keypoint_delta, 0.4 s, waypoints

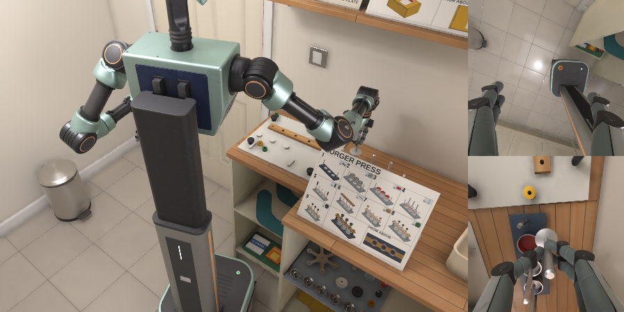R 496 1071 1284, 3 100 4, 62 -5 78, 0, tips 0 -10 145, 12 6 147, -12 7 146. L -385 1077 1332, 0 100 0, 95 0 -32, 126, tips 0 75 145, 12 -74 147, -12 -74 147. Base. Camera 1203, -2 66 75, 100 3 0

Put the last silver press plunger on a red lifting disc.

R489502450499501500504500507t500503499i500496498m500497499 L499500499 B500500500
